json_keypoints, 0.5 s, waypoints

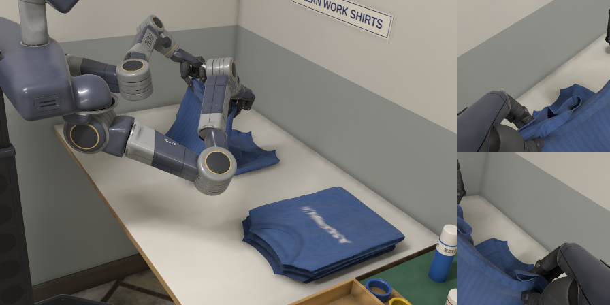R 565 -84 1016, 5 25 -97, 95 29 12, 0, tips 19 41 123, 25 54 126, 5 47 123, -10 43 56, -22 42 51. L 565 132 1015, 5 -25 -97, -95 28 -12, 0, tips 16 -43 122, 19 -58 126, 5 -54 125, -10 -43 56, -22 -42 51. Base. Camera -310 -1312 1692, 51 72 -47, 83 -55 7
{"right": {"points": [559.1, -113.7, 1132.3, 555.5, -86.5, 1015.0, 574.5, -80.8, 1017.4], "thumb": [19.1, 41.0, 122.9], "index": [25.4, 53.9, 126.2], "middle": [5.0, 46.8, 123.1], "ring": [-9.9, 42.6, 55.9], "little": [-21.9, 41.9, 50.9]}, "left": {"points": [558.6, 161.8, 1130.9, 555.0, 134.5, 1013.7, 574.1, 129.0, 1016.1], "thumb": [16.1, -43.3, 121.8], "index": [19.2, -57.6, 125.7], "middle": [5.3, -54.3, 124.9], "ring": [-9.8, -42.7, 55.9], "little": [-21.8, -42.0, 51.1]}, "base": [0.0, 0.0, 0.000]}

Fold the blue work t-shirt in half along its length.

{"right": {"points": [598.7, -113.9, 1103.6, 586.7, -87.2, 986.8, 605.8, -81.6, 987.9], "thumb": [20.1, 74.9, 103.8], "index": [18.2, 32.4, 116.0], "middle": [4.9, 33.8, 114.9], "ring": [-10.2, 42.4, 56.0], "little": [-21.3, 41.8, 50.9]}, "left": {"points": [596.7, 162.0, 1102.9, 585.3, 134.4, 986.3, 604.5, 129.0, 987.4], "thumb": [19.8, -73.5, 104.7], "index": [19.7, -36.0, 115.8], "middle": [5.2, -36.8, 114.3], "ring": [-9.8, -42.6, 56.0], "little": [-21.2, -41.2, 51.8]}, "base": [-0.1, 0.0, 0.000]}
